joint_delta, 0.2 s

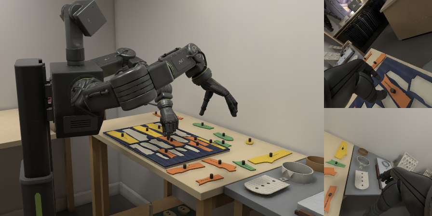R joints 148 74 -128 125 79 -80 65, 457 -321 1121, 0 0 -100, 96 -29 0, 81, tips 13 -10 103, 18 89 104, 3 90 105, -11 90 102, -24 88 86. L joints 103 42 -117 119 105 -34 -24, 406 44 936, 0 0 -100, -2 100 0, 16, tips 12 -19 104, 13 -59 105, 6 -36 62, -8 -34 55, -18 -33 50. Torso joints 713. Base. Camera -63 -1404 1432, 29 93 -24, 95 -30 0

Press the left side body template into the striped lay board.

R501503500501500499498500t500500500 L501498499501498501504500t500501500i500500500m500500500r500500500l500500500 B499499478
